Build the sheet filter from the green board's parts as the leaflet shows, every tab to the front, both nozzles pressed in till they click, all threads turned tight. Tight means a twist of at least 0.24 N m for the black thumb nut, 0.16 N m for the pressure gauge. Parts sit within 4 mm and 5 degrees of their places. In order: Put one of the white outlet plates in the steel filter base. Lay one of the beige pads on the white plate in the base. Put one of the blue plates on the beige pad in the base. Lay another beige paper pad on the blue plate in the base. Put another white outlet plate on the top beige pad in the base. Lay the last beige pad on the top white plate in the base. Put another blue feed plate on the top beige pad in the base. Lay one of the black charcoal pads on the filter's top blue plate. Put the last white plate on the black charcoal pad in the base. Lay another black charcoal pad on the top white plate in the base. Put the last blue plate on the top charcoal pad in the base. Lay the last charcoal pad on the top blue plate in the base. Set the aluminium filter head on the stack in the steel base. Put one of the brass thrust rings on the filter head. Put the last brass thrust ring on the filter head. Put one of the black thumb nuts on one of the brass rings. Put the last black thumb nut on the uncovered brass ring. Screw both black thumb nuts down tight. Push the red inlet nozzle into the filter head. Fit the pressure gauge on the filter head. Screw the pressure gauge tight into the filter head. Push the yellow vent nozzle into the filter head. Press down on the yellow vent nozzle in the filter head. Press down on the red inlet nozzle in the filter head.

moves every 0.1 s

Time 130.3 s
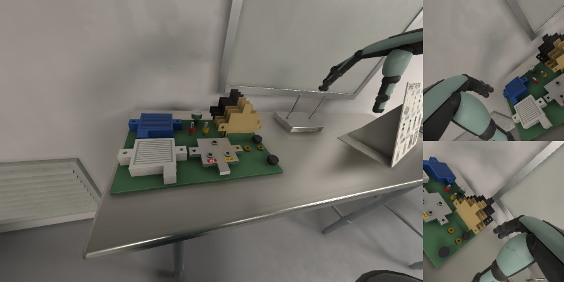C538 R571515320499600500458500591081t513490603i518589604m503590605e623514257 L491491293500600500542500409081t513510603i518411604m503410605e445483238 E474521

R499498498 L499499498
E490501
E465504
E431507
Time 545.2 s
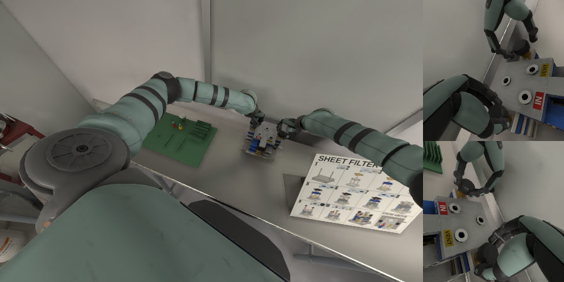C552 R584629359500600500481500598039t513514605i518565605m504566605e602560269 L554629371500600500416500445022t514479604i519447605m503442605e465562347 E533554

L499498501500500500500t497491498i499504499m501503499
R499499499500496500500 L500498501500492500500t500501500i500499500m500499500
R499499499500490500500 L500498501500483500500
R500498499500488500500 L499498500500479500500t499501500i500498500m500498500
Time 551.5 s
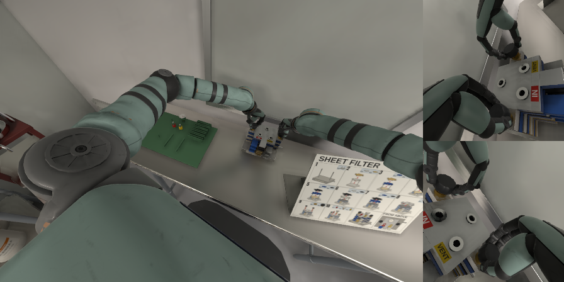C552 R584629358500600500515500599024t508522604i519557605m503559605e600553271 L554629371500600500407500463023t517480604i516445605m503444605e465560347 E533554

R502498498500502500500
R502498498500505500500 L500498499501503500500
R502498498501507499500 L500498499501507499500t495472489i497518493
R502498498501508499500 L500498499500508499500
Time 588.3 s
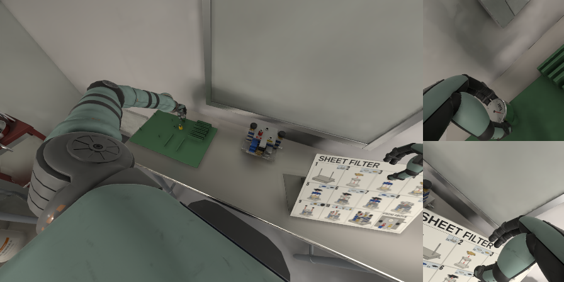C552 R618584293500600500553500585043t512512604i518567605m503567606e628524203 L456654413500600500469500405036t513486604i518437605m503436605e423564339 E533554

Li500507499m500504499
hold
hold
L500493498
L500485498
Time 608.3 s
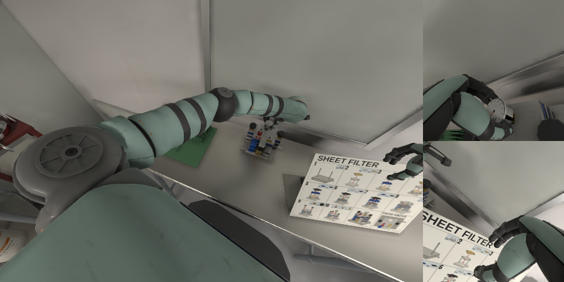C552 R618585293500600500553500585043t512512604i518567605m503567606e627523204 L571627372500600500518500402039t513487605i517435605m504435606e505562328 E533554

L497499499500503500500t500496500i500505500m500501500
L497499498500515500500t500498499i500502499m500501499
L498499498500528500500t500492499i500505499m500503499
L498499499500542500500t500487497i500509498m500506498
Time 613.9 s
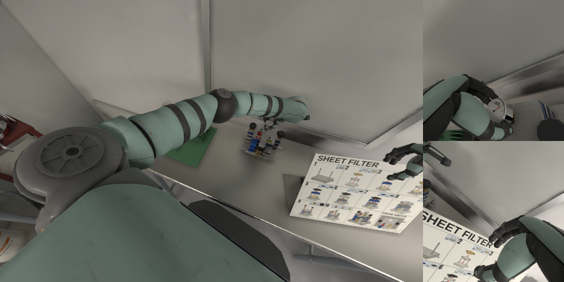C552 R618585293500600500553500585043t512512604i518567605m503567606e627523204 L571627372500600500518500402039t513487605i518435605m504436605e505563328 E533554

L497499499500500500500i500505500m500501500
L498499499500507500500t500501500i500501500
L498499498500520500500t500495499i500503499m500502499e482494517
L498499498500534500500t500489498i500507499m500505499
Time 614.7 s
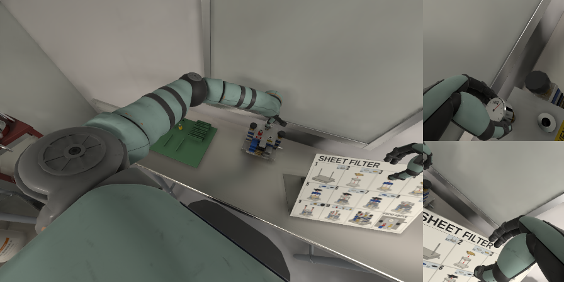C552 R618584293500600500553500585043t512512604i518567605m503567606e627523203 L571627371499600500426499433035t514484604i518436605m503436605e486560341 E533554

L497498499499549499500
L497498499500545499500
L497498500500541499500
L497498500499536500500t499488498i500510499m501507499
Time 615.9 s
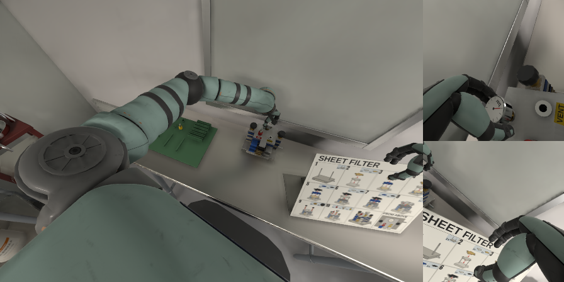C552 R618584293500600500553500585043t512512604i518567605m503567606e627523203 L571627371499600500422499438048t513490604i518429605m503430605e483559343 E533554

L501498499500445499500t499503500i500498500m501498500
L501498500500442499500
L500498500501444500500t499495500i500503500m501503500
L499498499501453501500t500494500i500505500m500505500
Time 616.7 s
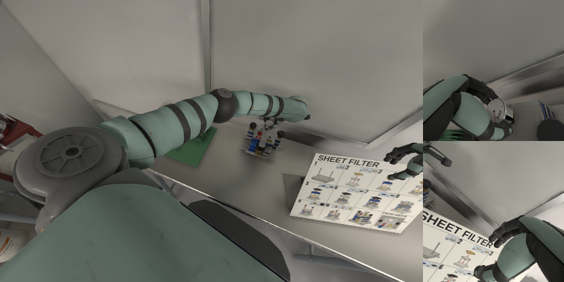C552 R618584293500600500553500585043t512512604i518567605m503567606e627523204 L571627372500600500518500402039t513487605i518435605m504435605e505563328 E533554

Li500505500m500499500
Lt500496500i500502500m500501500
L498499498500503500500t501489499i500505499m500503499
L498499497500516500500t501484497i499508498m500505498
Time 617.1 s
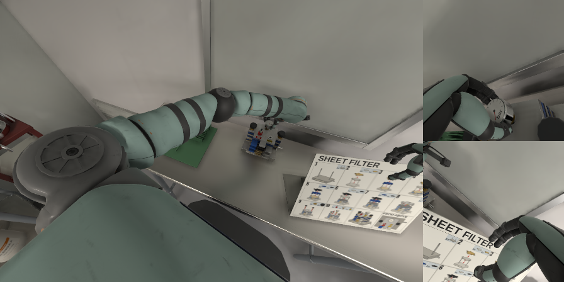C552 R618584293500600500553500585043t512512604i518567605m503567606e627523203 L571627372500600501513501401037t513485605i518436605m503436605e505563328 E533554

L498499498500531500500i499510498e472493523
L497499499499544500500t500486498i499512498m500507499
L497498499499552500500t500487498
L497499499499555500500
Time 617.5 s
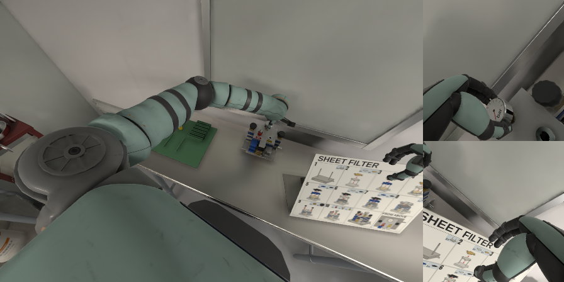C552 R618585293500600500553500585043t512512604i518567605m503567606e627523203 L571627371499600500447500415035t513484604i517436605m503437605e490561339 E533554

L497499498499555500500i500512498
L497499498499550499500
L497499499499546499500
L497498500500542499500
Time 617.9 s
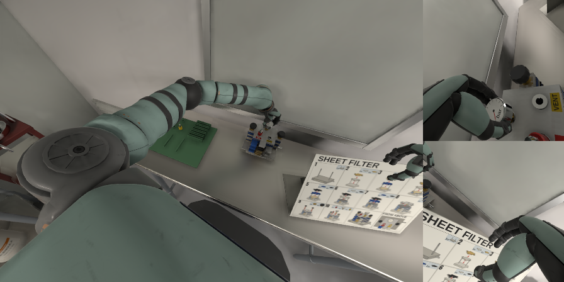C552 R618585293500600500553500585043t512512604i518567605m503567606e627523203 L571627371499600501404499474035t513484605i518436605m503436606e482563342 E533554

L497498500500538499500
L497499499499529500500t499492499i500507499m501504499
L497499499499515500500t499499500i500501500m500501500
L498499499500498500500t500501500i500499500m500499500
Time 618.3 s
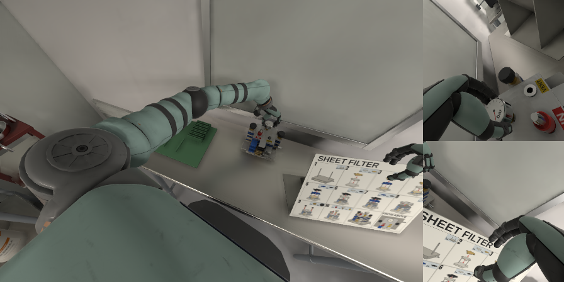C552 R618585293500600500553500585043t512512604i518567605m503567606e627523203 L571627371500600501400500507037t513486605i518436605m503436606e486569339 E533554

L498499499500480500500t500501500i500498500m500498500
L497498499500467500500t500501500i500497500m500497500e486483511
L498498499500460499500t500502500i500497500m500497500
L499499499500457499500t500506500i499493500m500494500
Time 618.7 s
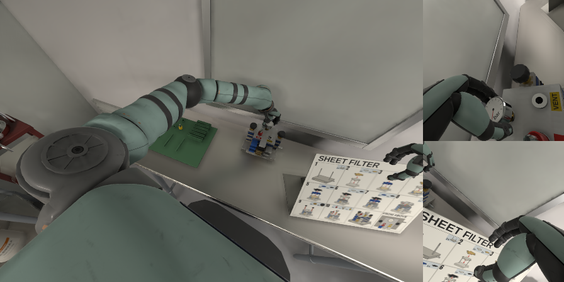C552 R618584293500600500553500585043t512512604i518567605m503567606e628523203 L571627371499600501410500457043t513487605i518432605m503432606e482562342 E533554

L500498499499452499500i499494500e512494497
L500498499500446500500i500497500
L500498500501442500500m500499500
L500497500501442500500t500498500m500502500
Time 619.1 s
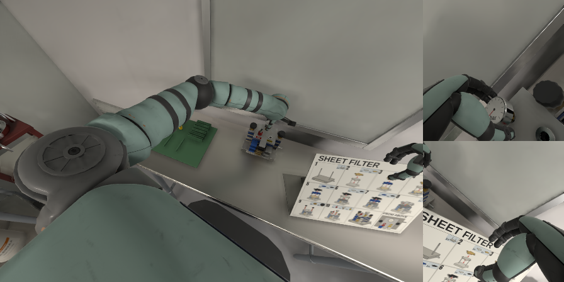C552 R618584293500600500553500585043t512512604i518567605m503567606e627523203 L571627372500600500469500405051t513492605i518428606m503428606e490560339 E533554

L500498499501450500500t500495500i500504500m500506500
L499498499501460500500
L498498498500476501500t500496500i500504500m500506500
L497499498500491501500t500496500i500505500m500506500
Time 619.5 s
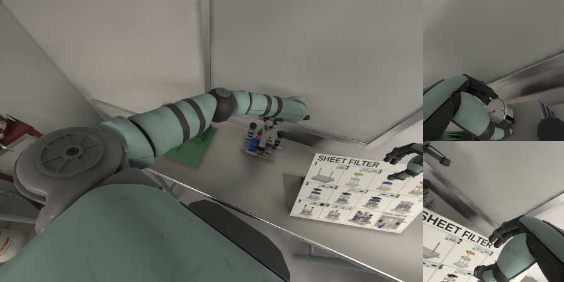C552 R618584293500600500553500585043t512512604i518567605m503567606e627523204 L571627372500600500517500402042t513487605i518432606m503434606e504563329 E533554

Lt500496500i500505500m500506500
L497499499500502500500t500496500i500505500m500501499
L497499499500512500500t500501500i500506500
L498499498500525500500t500498500i500502500m501503499e478494519
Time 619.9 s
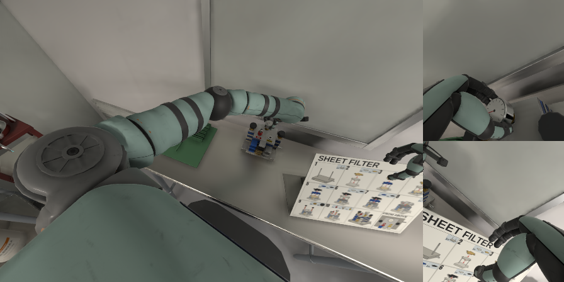C552 R618584293500600500553500585043t512512604i518567605m503567606e627523204 L571627372500600501505501400038t513487605i518436606m503435605e502563330 E533554

L498499498499539500500t500492498i500505499m501506499
L497499498499551500500t500486497i499508498m500507499
L497499498499555500500t500484497i499510498m500508499
L497499498499555500500t500486497m500508498
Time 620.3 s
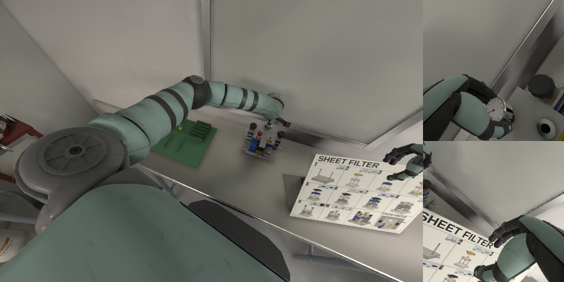C552 R618585293500600500553500585043t512512604i518567605m503567606e627523203 L571628371499600500435499424035t514484604i517436605m503436606e487561340 E533554

L497499498499552500500
L497499499499548499500t499487497
L497498500499545499500i500511498
L497498500500540499500
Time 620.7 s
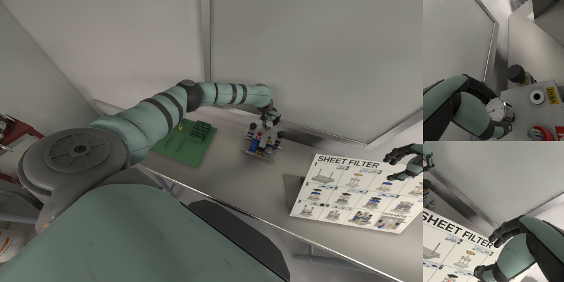C552 R618585293500600500553500585043t512512604i518567605m503567606e627523203 L571628371499600501402499478035t514484604i517436605m503436605e482565341 E533554

L498498499500532499500t499491499i500507499m501505499
L498499499499518499500t500498500i500501500m500501500
L498498499499501500500t500501500i500499500m500499500
L497498499500483501500i500498500m500498500
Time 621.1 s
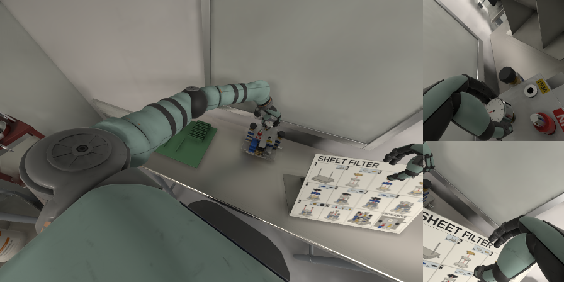C552 R618585293500600500553500585043t512512604i518567605m503567606e627523203 L571628371500600500400500502038t513486605i518435605m503435606e486569339 E533554

L498498499500469500500t500501500i500497500m500498500e485484511
L498498499500461499500t500502500i499497500m500498500
L498499499500458500500t500507500i500494500m500494500
L499499498499453500500t500506500e509494497
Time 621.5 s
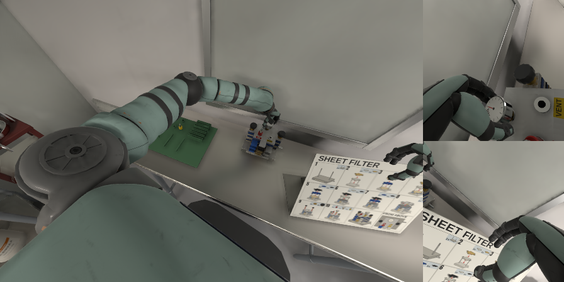C552 R618584293500600500553500585043t512512604i518567605m503567606e628523203 L571627371499600500416499445047t513489605i517430605m503431606e483560343 E533554

L501498498500447499500
L501498500501443499500i501500500
L500498501501442500500t499498500i500501500m501501500
L500498500501448500500t499494500i500505500m501505500
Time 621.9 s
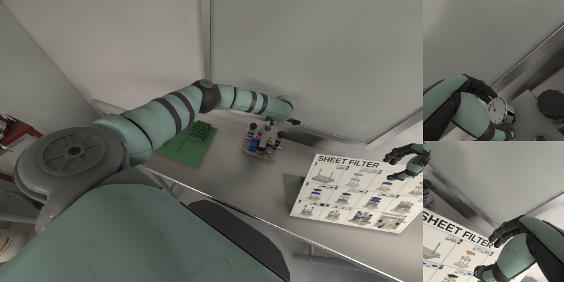C552 R618585293500600500553500585043t512512604i518567605m503567606e627523204 L571627372501600500485500401050t513491604i518429605m503429606e494562337 E533554

L499498498501458501500
L498499498500473501500i500505500m500505500
L497499498500488501500t500496500i500505500m500506500
Lt501500500i500505500m500506500
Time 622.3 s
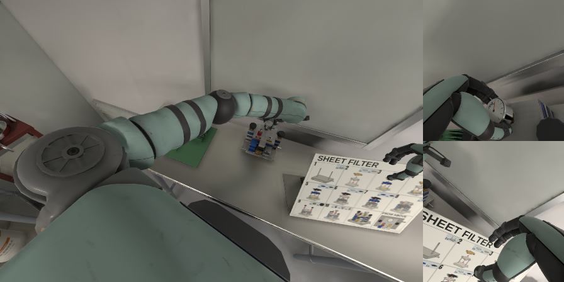C552 R618585293500600500553500585043t512512604i518567605m503567606e627523204 L571627372500600500518501402039t512486605i518435605m504435606e505564328 E533554

Lt500502500i500505500m500506500
Lt500497500i500502500m500501499
L498498498500509500500t500489498i500504499m500502498
L498498497500523500500t501483497i499507498m500503498e478494520
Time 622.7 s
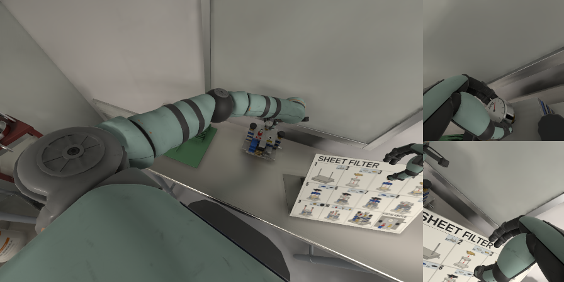C552 R618585293500600500553500585043t512512604i518567605m503567606e627523203 L571628372500600501508501400037t513485604i518436605m504436605e503564329 E533554

L497499498499538500500t500485497i499509498m500505499
L497498499499550500500t500486497i499511498m500507499
L497498499499555499500e462496523
L497499499499555499500
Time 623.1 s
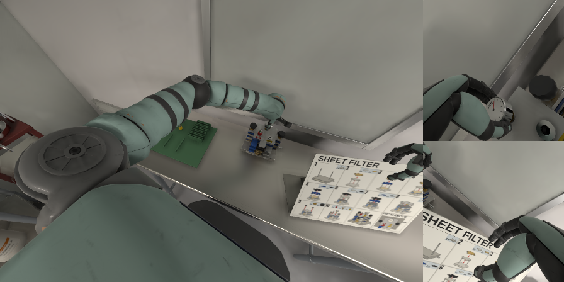C552 R618584293500600500553500585043t512512604i518567605m503567606e627523203 L571627371499600500438500422035t514483604i517435605m503436605e488561340 E533554

L497498498499553500500
L497498498499549500500
L497498499500545499500
L497498500500541499500
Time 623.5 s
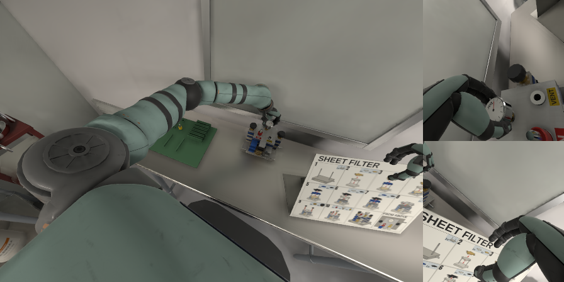C552 R618584293500600500553500585043t512512604i518567605m503567606e627523203 L571627371499600501402499482035t514483604i517435605m503436606e481564342 E533554

L497498499499535499500t499490499i500509499m501505499
L498498498499521499500t498497500i500503500m500501500
L498498498499505500500t498500500i500499500m500499500
L497498498500487501500t497501500i500498500m500498500
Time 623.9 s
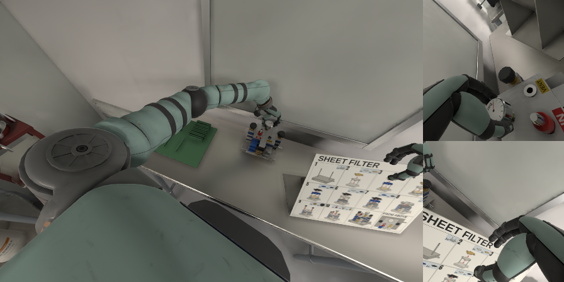C552 R618584293500600500553500585043t512512604i518567605m503567606e627523203 L571627371500600500400500503038t515485605i517434605m502435606e486568339 E533554

L497498499501471500500t498501500i500497500m500498500
L498499499500462499500t499502500i500498500m500498500
L499499499499459499500t500506500i500495500m500494500
L499499499499455500500t500507500i500495500m501494499e509491499
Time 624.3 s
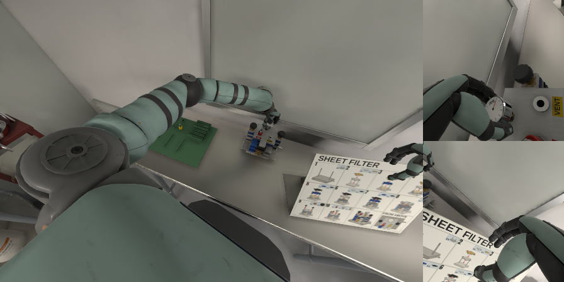C552 R618584293500600500553500585043t512512604i518567605m503567606e628523203 L571628371499600500414499448045t513488605i517430605m502430606e482561343 E533554

L500499499500450500500m501496499
L500498500501445500500i501500500m501499500
L501497500501443500500m500501500
L500497500501447500500t500495500i500505500m500504500
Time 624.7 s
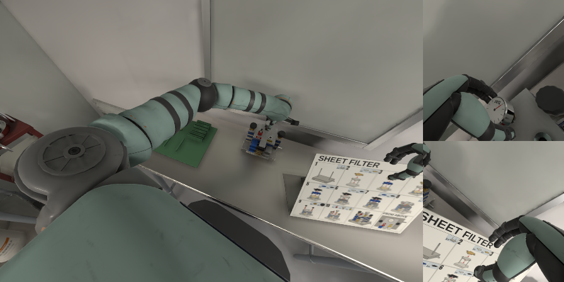C552 R618584293500600500553500585043t512512604i518567605m503567606e627523203 L571627372500600500479500402051t513492605i518429605m503428605e492562338 E533554

L499498499501455500500i500505500m500505500
L498499498501468501500i500505500m500505500
L498499498500484501500t499496500i500505500m500505500
Lt499496500i500505500m500505500
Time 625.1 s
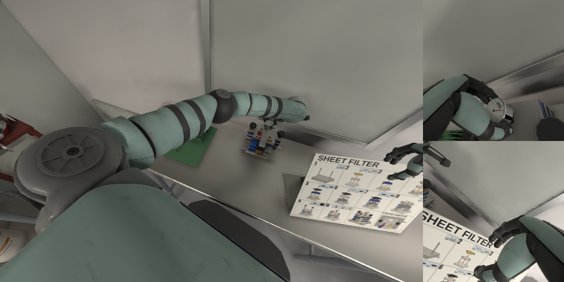C552 R618584293500600500553500585043t512512604i518567605m503567606e627523204 L571627372500600500518500402040t513487605i518434605m503434605e504564328 E533554

L496499499500499500500i500505500m500505500
Lt500501500i500499500m500505500
Lt500496499i500503499m500501499
L498498498500503500500t501488498i499507499m500502499
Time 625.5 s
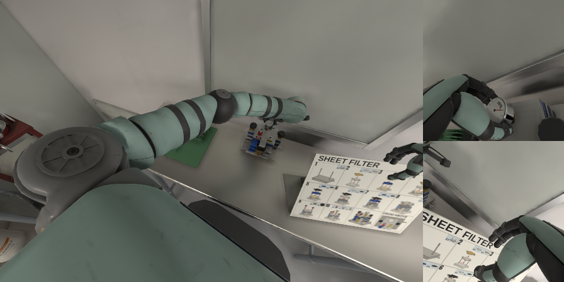C552 R618584293500600500553500585043t512512604i518567605m503567606e627523203 L571627372500600500518500402038t513486605i518436605m503436605e505564328 E533554

L499498498500509500500t501480496i499513498m500504499
L498498498500515500500m500506499
L498498499500522500500t501480495i500515497m500508498e482494516
L498498499500524500500t499479494i500518496m501509498
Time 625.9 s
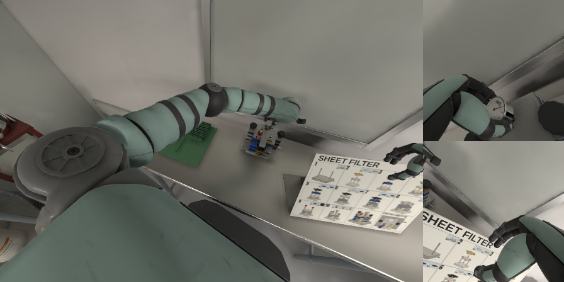C552 R618584293500600500553500585043t512512604i518567605m503567606e627523204 L571627372500600501496501400034t516483604i517436605m503437605e499562333 E533554

L498498499499521500500t497476493i500519495m501509497
L499498499499515500500t495475493i500520495
L499498499500508499500t494475492
Lt493475492
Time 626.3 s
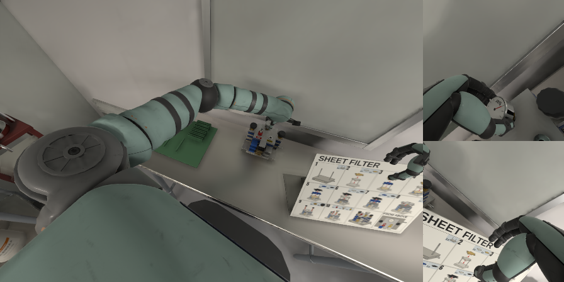C552 R618584293500600500553500585043t512512604i518567605m503567606e627523203 L571627371500600501474501403033t518483604i517436605m502438605e494562337 E533554

L499498498
hold
L499498499500503500500t493473491i500521494m502509497
L499498499500507500500t493473491
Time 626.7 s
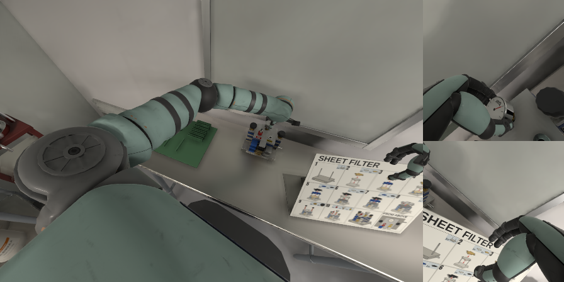C552 R618584293500600500553500585043t512512604i518567605m503567606e627523203 L571627371500600501472501404033t517483604i517436605m502438605e493562337 E533554

L499498499500510500500
L499498498500512500500t492473490
L499498498500511500500
Lt489473490
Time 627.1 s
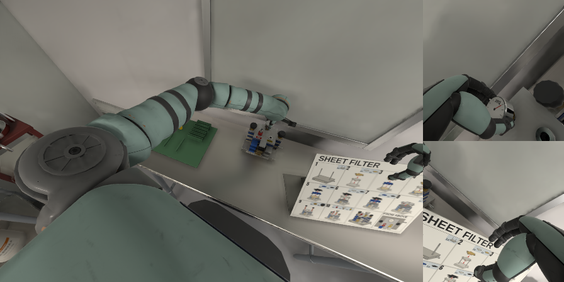C552 R618584293500600500553500585043t512512604i518567605m503567606e627523203 L571627371500600501459500409033t519482604i517436605m503438605e490561338 E533554

hold
Lt487473490m502510497
hold
L498498499500504500500
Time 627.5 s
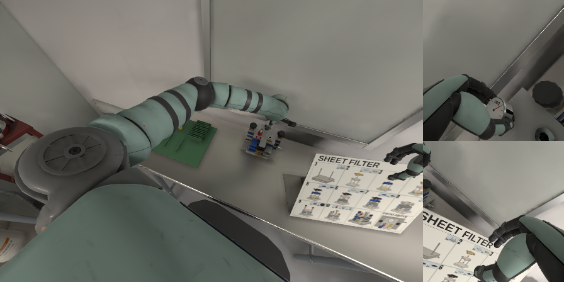C552 R618584293500600500553500585043t512512604i518567605m503567606e627523203 L571627371500600501459501409033t518483604i517436605m503437605e490561339 E533554

L498498499500508500500
L498498499500510500500t486473490
L496498499500511500500
L496498500500510500500
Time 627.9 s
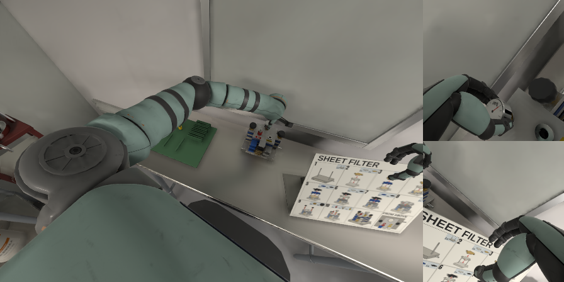C552 R618584293500600500553500585043t512512604i518567605m503567606e626523203 L571627371500600501448501415032t517482604i518438605m503436605e487561340 E533554

hold
L494498501i500517496m501513497
hold
hold
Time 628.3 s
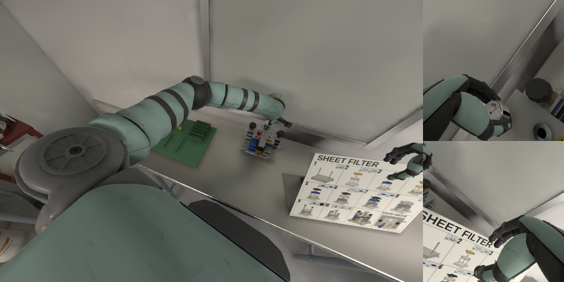C552 R617584293500600500553500585043t512512604i518567605m503567606e626523204 L571627371500600501445501416031t515481604i520440605m503435606e486562340 E533554

L493498502500501500500t495485496i499509498m501508498
Lt499498500i499501500m500502500
Lt500501500i499499500m500499500
Lt499502500i499498500m500499500
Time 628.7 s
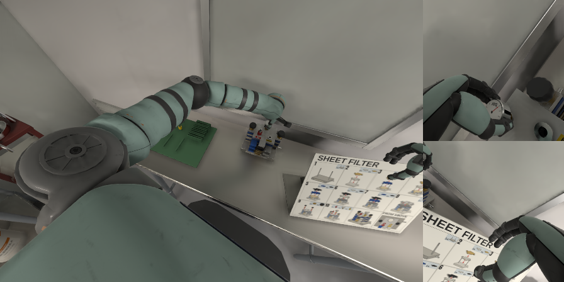C552 R617584293500600500553500585043t512512604i518567605m503567606e626523204 L571627371500600501445501417035t517483604i520437605m503434606e486561341 E533554

Lt498502500i499499500m500498500
Lt498502500i499499500m500498500
Lt498508500i499494500m500493500
Lt498511500i498491500m500492500
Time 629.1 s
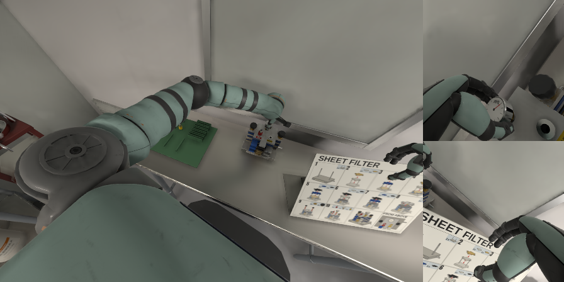C552 R618584293500600500553500585043t512512604i518567605m503567606e627523203 L571627371500600501445500417045t515488604i519432605m503429606e487561340 E533554

Lt498508500i498490499m500495499
Li499496500m500500499
Li500501500
Lm500501500
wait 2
